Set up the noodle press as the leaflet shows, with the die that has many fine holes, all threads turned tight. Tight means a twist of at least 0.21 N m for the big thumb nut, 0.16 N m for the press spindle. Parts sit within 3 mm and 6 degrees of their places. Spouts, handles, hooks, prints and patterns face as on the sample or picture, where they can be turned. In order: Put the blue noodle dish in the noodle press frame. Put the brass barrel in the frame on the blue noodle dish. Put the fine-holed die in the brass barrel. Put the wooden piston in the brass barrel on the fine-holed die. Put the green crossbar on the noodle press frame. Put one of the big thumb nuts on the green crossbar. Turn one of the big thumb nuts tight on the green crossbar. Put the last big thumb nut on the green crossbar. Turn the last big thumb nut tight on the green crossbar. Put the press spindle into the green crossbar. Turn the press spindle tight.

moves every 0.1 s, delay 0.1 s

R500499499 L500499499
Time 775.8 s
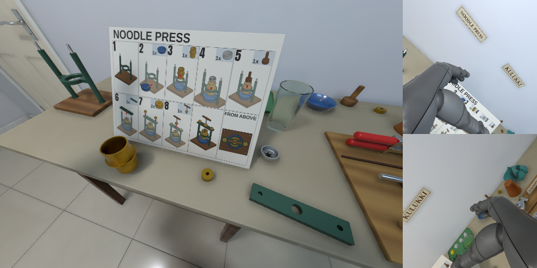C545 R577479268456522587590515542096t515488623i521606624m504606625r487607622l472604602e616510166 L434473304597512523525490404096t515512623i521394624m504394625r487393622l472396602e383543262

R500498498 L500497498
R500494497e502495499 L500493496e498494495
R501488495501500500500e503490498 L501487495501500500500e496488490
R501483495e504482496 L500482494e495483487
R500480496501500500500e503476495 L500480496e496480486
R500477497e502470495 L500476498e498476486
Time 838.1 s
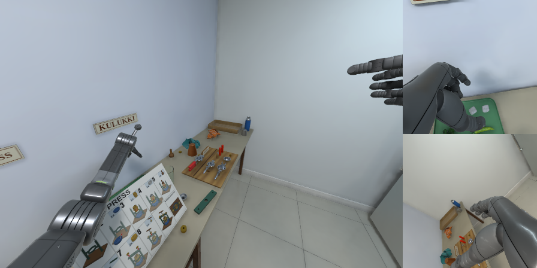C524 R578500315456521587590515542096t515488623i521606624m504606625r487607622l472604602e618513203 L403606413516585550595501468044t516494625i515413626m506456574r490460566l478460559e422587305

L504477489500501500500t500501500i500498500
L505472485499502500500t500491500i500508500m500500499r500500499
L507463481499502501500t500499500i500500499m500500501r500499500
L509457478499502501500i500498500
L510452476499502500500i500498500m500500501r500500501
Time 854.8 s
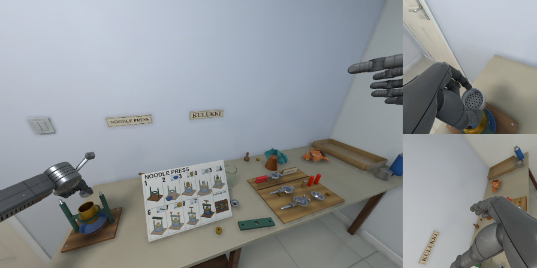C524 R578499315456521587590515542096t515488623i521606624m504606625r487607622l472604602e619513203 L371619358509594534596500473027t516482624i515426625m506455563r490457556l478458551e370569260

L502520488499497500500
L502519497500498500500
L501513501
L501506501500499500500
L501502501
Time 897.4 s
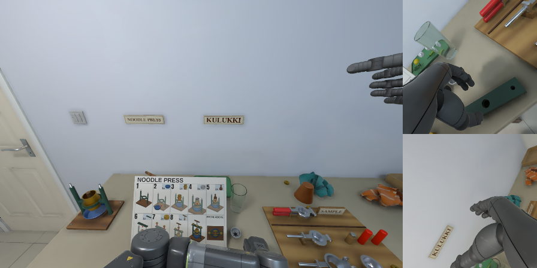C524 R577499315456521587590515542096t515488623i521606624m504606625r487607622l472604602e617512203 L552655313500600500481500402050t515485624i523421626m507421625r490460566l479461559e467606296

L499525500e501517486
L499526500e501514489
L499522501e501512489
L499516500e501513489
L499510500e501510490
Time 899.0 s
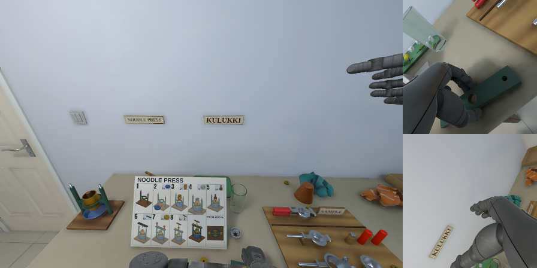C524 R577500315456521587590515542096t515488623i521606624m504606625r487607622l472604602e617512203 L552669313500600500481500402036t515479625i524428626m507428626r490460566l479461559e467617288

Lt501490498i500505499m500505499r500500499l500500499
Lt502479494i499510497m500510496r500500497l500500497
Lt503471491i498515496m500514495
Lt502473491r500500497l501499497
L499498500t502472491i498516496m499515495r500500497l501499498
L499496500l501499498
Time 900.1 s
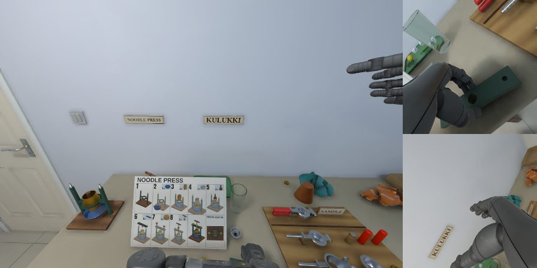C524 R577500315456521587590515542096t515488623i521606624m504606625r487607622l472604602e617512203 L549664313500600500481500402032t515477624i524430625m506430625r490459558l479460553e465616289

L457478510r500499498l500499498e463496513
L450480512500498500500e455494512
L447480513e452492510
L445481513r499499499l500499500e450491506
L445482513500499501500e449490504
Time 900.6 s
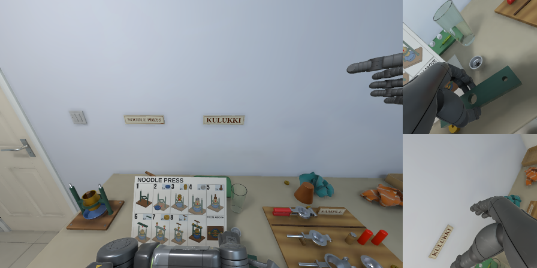C524 R577500315456521587590515542096t515488623i521606624m504606625r487607622l472604602e617512203 L527654318500600500483500401032t515477624i524430625m506430625r490458556l478459551e446614294

L444481513500498500500e449488501
L445481513e449486498
L445481513500499500500e449484494
L445481512e450482491
L445481512500498501500e450480488
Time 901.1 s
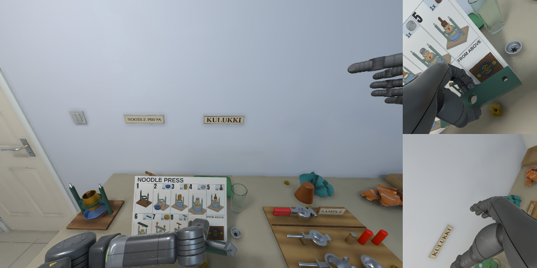C524 R577499315456521587590515542096t515488623i521606624m504606625r487607622l472604602e618512203 L500645324500600500485500401032t515477624i524430625m506430625r490457556l478458551e420608293

L444481513e451478485
L445481513500498500500e452476482
L445482513e453476478
L445481513500499500500e456474475
L444480513500499500500e459472472
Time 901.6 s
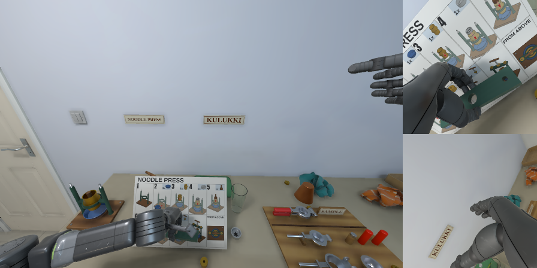C524 R578499315456521587590515542096t515488623i521606624m504606625r487607622l472604602e618513203 L473637330500600500488500401032t515477624i524430625m506430625r490457556l478458551e396597285

L445480512500498500500e463472471
L444481513t504471491i498515496e466472469
L445481513e471473469
L444480513500499500500e474473468
L446481512500498500500e479476470
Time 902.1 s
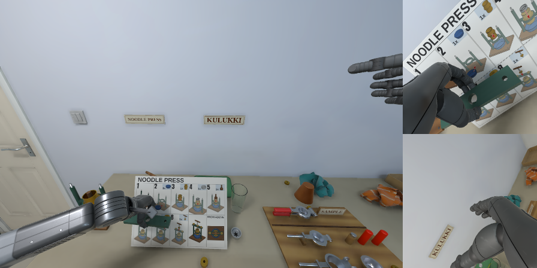C524 R578499315456521587590515542096t515488623i521606624m504606625r487607622l472604602e618513203 L446628336500600500490500401032t516477625i524430625m506430625r490457556l478458551e378583270

L446481513e482478471
L445481514500498500500e485479473
L446481513e488480476
L446481513
L446481513500499501500
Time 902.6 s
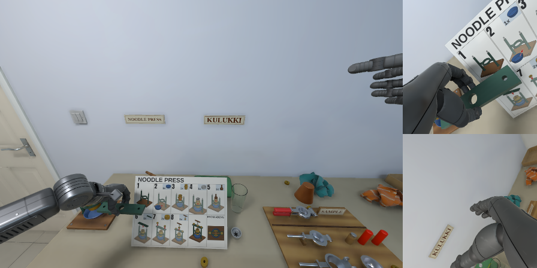C524 R578499315456521587590515542096t515488623i521606624m504606625r487607622l472604602e619513203 L418620342500600500492500400032t516477625i524430625m506430625r490457556l478458551e369572256

L446481513500498501500
L447481513
L446480513500498500500
L446480513
L447481513t502471490
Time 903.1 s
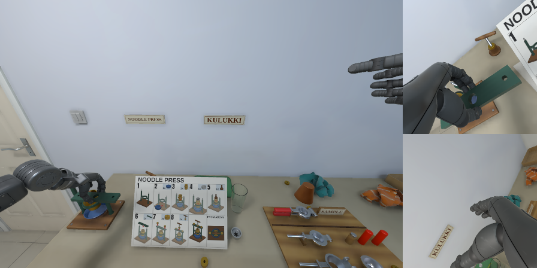C524 R578499315456521587590515542096t515488623i521606624m504606625r487607622l472604602e619513203 L391611348500600500495500400032t516477625i524430625m506430625r490457556l478458551e367567249

L447481514500499501500
L448483517500498501500
L452487521
L464497528500498500500
L480507533
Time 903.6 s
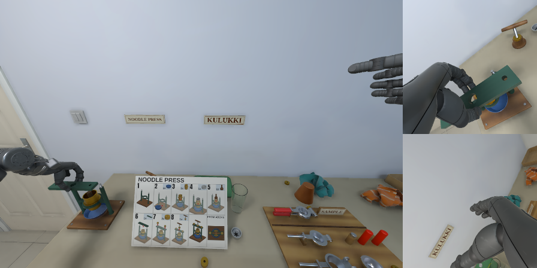C524 R578499315456521587590515542096t515488623i521606624m504606625r487607622l472604602e619513203 L365604356500600500497500400032t515477624i524430625m506430625r490457556l478458551e369568255

L495513531
L502513527e513503525
L505509518e509502517
L504505512e507503511
L503502505e503501505
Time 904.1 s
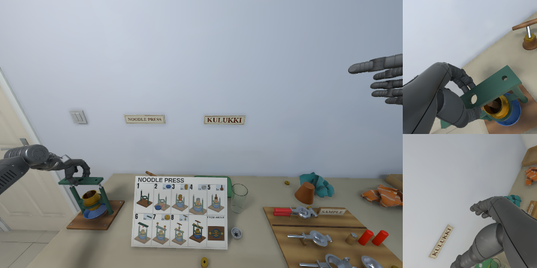C524 R578499315456521587590515542096t515488623i521606624m504606625r487607622l472604602e619513203 L362611368500600500498500400032t515477624i524430625m506430625r490457556l478458551e375571269

Le501500501
hold
hold
hold
hold
hold
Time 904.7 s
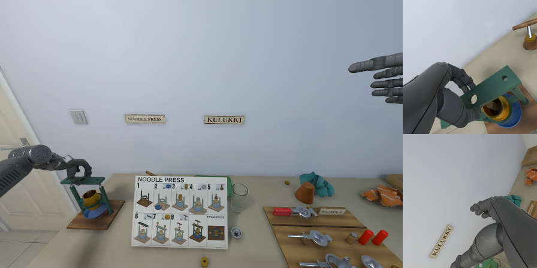C524 R578499315456521587590515542096t515488623i521606624m504606625r487607622l472604602e619512203 L362611370500600500498500400032t515477624i524430625m506430625r490457556l478458551e376571270

L502496499
L503496499
hold
Lt501472491
hold
hold
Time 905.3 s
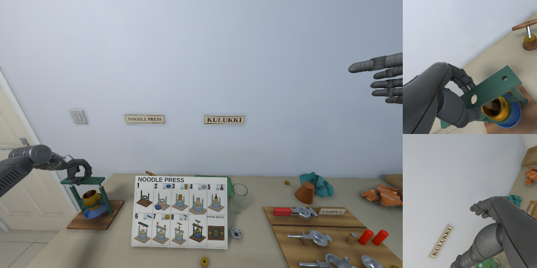C524 R578499315456521587590515542096t515488623i521606624m504606625r487607622l472604602e619512203 L363611369500600500498500400032t515477624i524430625m506430625r490457556l478458551e376571270

L501499500
L500502501
L500505501
L501506501
L502506500
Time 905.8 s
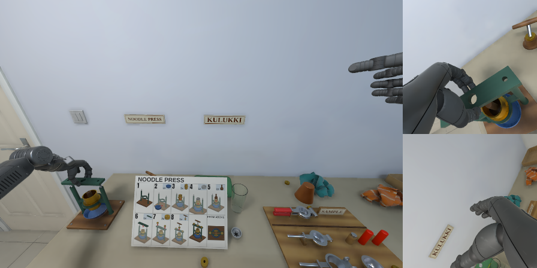C524 R578499315456521587590515542096t515488623i521606624m504606625r487607622l472604602e619512203 L362613370500600500498500400032t514477624i524430625m506430625r490457556l478458551e376572270

L502506500
L501506499
L501505500
L501505500
L502506500
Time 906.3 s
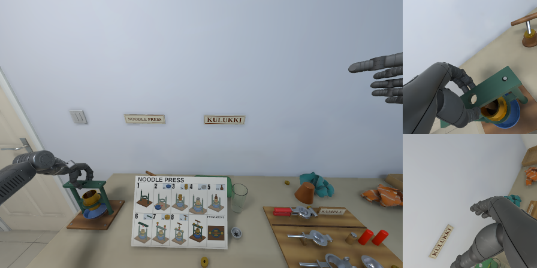C524 R578499315456521587590515542096t515488623i521606624m504606625r487607622l472604602e619512203 L362617370500600500498500400032t514477624i524430625m506430625r490457556l478458551e376574270

L502505500
L501502500
L501499500
Lt503472491
hold
hold
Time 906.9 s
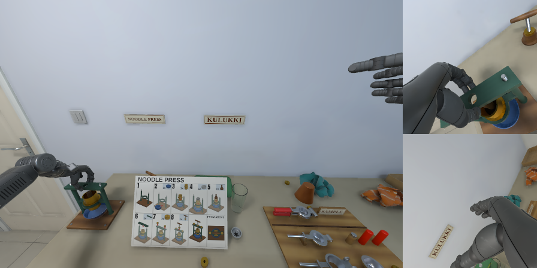C524 R578499315456521587590515542096t515488623i521606624m504606625r487607622l472604602e619512203 L362620370500600500498500400032t515477624i524430625m506430625r490457556l478458551e376575270

L501498500t501485497i499508499m500507498
L501497500t499500500i500501500m500501500
Lt500501500i500499500m500499500
Lt500501500i500498500m500498500
L502497499t500501500i500498500m500498500
L501496500t500502500i500497500m500497500
L501491500t500507500i500493500m500493500r500500503l501502502
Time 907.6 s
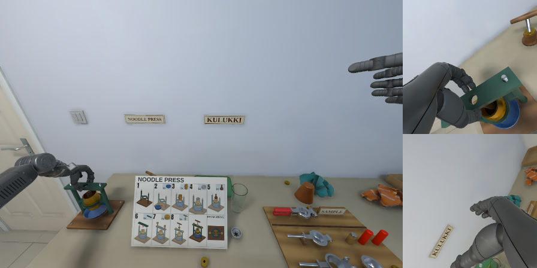C524 R578499315456521587590515542096t515488623i521606624m504606625r487607622l472604602e619512203 L362619370500600500498500400037t514480625i524427626m507427626r490457556l478458551e376575270

L501485499t500505500i500495500m500495500r500501504l500501503
L500479493500502500500r500502507l501502505
L499475484500504500500l500501504
L499474472500507500500t501500500r500499503
L505475465500510500500r500500502l500500502
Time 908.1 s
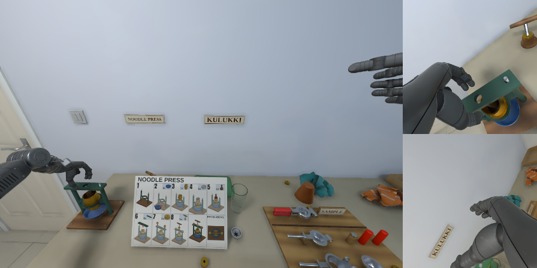C524 R578499315456521587590515542096t515488623i521606624m504606625r487607622l472604602e618512203 L362612367500600500496500400048t514485625i524422626m507421626r490459563l478460556e374572267

L520487464500514500500r500500502
L538499469500517500500l501500502
L551511477499518500500r500500501
L554516484499517500500r500501501e496496487
L555519487499517499500l500501501
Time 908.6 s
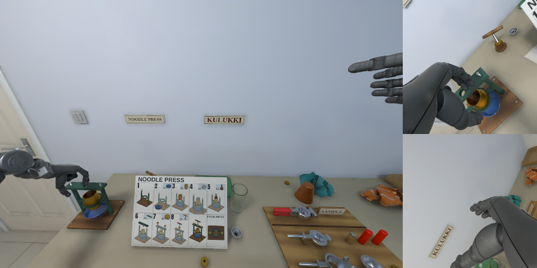C524 R578499315456521587590515542096t515488623i521606624m504606625r487607622l472604602e619512204 L374607352499600501472501404048t515485625i524422626m507421626r490459565l479460559e368569253

L555519488500517499500
L555519487500517499500
L555519487500517500500
L554519487499517500500
L553518488499516500500
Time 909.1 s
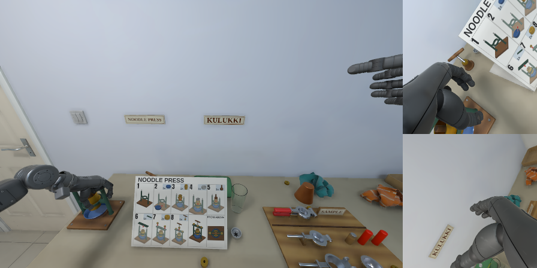C524 R578500315456521587590515542096t515488623i521606624m504606625r487607622l472604602e619513203 L401617345500600501446500416048t515485625i524422626m507421626r490460566l478461560e367570251

L554518488500516499500
L554518488500516499500
L554519487500517500500
L554518487500517500500e510514520
L554519487500517500500e511514521
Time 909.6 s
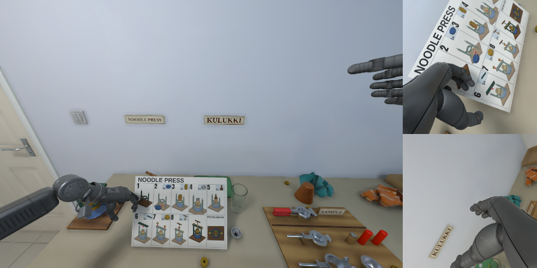C524 R578500315456521587590515542096t515488623i521606624m504606625r487607622l472604602e618513203 L427627339500600500425500434048t515485625i524422626m507421626r490460566l478461560e370576257

L554518488500516500500
L553518487500516500500
L553518487500516500500
L553519487500517499500
L553518488500517499500
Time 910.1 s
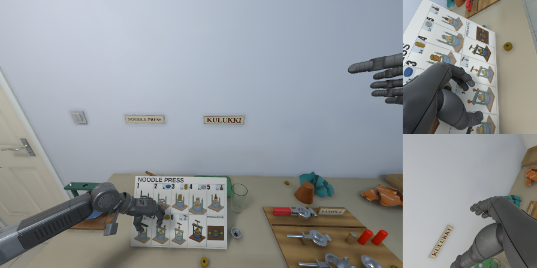C524 R578499315456521587590515542096t515488623i521606624m504606625r487607622l472604602e618512203 L454636332499600500409500458048t515485625i524422626m507421626r490460566l478461560e377585269

L553518487499516500500
L553518487500516500500e531518528
L553518487500516500500
L552518487500516500500
L548516488500515500500
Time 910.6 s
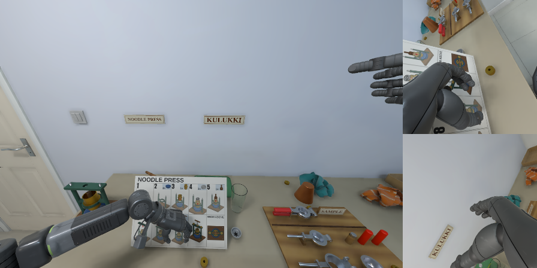C524 R578499315456521587590515542096t515488623i521606624m504606625r487607622l472604602e618512203 L480645325500600500401500486048t515485625i524422626m507421626r490460566l478461560e392594283

L543515489500514500500
L535512492500511499500
L528510493500508499500
L519507495500506499500
L512504497501504500500
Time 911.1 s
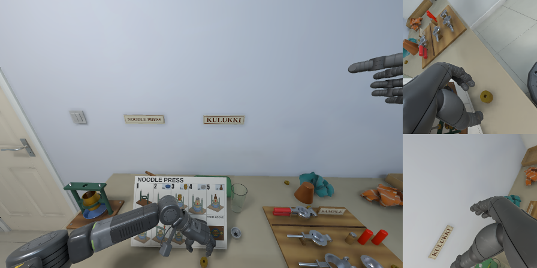C524 R578499315456521587590515541096t515488623i521606624m504606625r487607622l472604602e618512203 L500652321500600500400500507048t515485625i524422626m507421626r490460566l478461560e407601291

L505502499500502500500
hold
hold
hold
hold
hold
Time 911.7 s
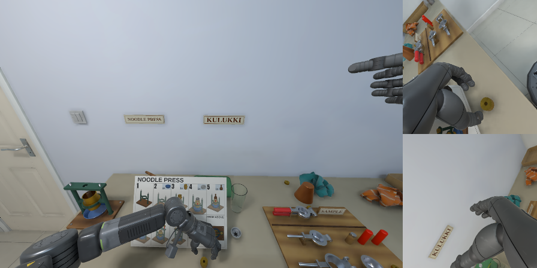C524 R578499315456521587590515542096t515488623i521606624m504606625r487607622l472604602e618512203 L504654320500600500401500511048t515485625i524422626m507421626r490460566l478461560e411603292

L498499501
L497500501
hold
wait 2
L499506500t500498499i500502499m500502499
L499513500t500491499i499505499m500505499r500500499l501500499
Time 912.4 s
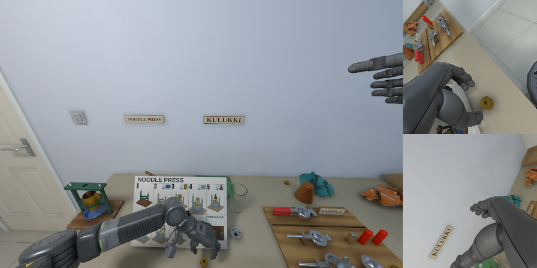C524 R578499315456521587590515542096t515488623i521606624m504606625r487607622l472604602e618512203 L504654320500600500401500511048t515485625i524422626m507421626r490460566l478461560e410603292

L499521499t500498500i500502500m500503500r500499500l501500500
L499525500t500493499i500504500m500504499l501500500
L500526500t500502500i500499500m500499500r500500501
L500523500i500499500m500499500
L499516500e503503498
